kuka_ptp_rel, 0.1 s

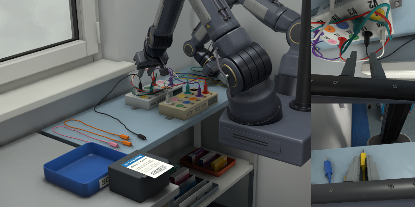R joints 4 68 -15 71 -11 95 -1, 387 -270 16, -83 0 -56, 1 100 0, 13. L joints -25 43 -15 108 -25 -7 8, 568 45 118, 60 -32 -74, 47 88 0, 25. Torso joints 520. Base. Camera -616 1417 707, 59 -72 -36, -78 -63 -3

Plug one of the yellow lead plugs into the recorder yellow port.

R: GRIP(0.2)
L: PTP_REL {A1 -0.54, A2 1.36, A3 -0.73, A4 1.34, A5 0.26, A6 -2.70, A7 -0.49}
